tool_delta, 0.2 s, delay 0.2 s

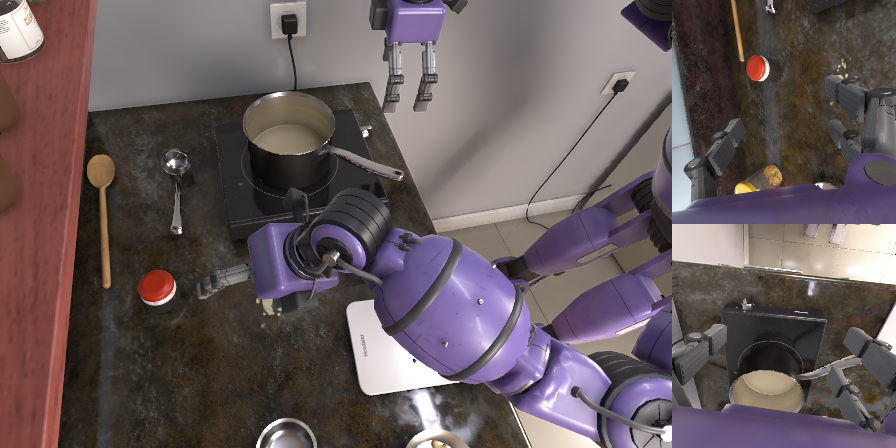R 138 506 663, 0 100 0, 12 0 -99, 128. L -97 586 297, -55 82 15, 80 47 36, 104. Camera 750, 5 82 57, 100 -6 0

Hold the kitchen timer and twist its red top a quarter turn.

R500500500500500500500 L532465569516516439500
